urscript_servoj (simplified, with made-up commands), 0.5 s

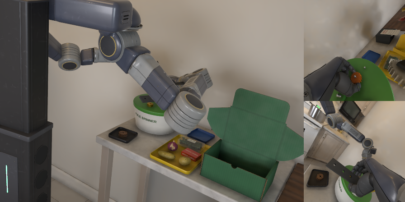R joints 105 64 -97 105 120 -60 -71, 386 -278 1032, 23 35 -91, 51 75 42, 27, tips 15 26 124, 23 68 125, 6 67 126, -10 43 56, -22 41 51. L joints -23 61 -47 41 49 -51 13, 534 -255 957, -19 -22 -96, -75 66 -1, 18, tips 15 -23 124, 15 -68 125, 7 -45 63, -10 -43 56, -22 -41 51. Torso joints 668. Base. Camera -845 -640 1518, 88 29 -37, 35 -93 12
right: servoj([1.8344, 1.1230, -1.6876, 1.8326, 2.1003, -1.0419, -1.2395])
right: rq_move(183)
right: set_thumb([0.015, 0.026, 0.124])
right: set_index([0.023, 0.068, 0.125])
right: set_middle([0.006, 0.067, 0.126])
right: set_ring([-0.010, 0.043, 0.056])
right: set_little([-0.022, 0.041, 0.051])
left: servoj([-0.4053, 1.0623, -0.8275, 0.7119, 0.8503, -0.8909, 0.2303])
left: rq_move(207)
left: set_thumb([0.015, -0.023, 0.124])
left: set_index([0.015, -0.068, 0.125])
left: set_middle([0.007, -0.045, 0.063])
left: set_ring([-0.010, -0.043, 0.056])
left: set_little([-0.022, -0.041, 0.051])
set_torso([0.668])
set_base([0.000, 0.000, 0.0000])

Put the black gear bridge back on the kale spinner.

right: servoj([1.7704, 1.2566, -1.7785, 1.9475, 1.8671, -0.7001, -0.7785])
right: rq_move(223)
right: set_thumb([0.015, 0.042, 0.120])
right: set_index([0.023, 0.063, 0.124])
right: set_middle([0.006, 0.058, 0.122])
right: set_little([-0.021, 0.041, 0.052])
left: servoj([-0.3878, 1.0877, -0.8220, 0.7602, 0.8444, -0.9493, 0.2557])
left: rq_move(179)
left: set_thumb([0.015, -0.016, 0.124])
left: set_index([0.015, -0.077, 0.125])
left: set_middle([0.007, -0.045, 0.065])
left: set_ring([-0.010, -0.042, 0.058])
left: set_little([-0.022, -0.040, 0.052])
set_base([0.000, 0.000, 0.0002])
